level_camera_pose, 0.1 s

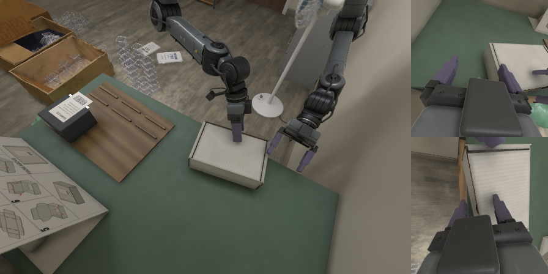R 157 543 352, 22 87 -44, -29 -38 -88, 60. L 294 529 250, -50 43 -75, -84 -5 54, 94. Base. Camera 1457, 7 85 52, 100 -8 0
R539636338522587456471462412060 L573632313450543425416495554094 B500500500

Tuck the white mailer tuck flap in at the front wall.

R538632339520587454469461413060 L574636314452547426416500554094
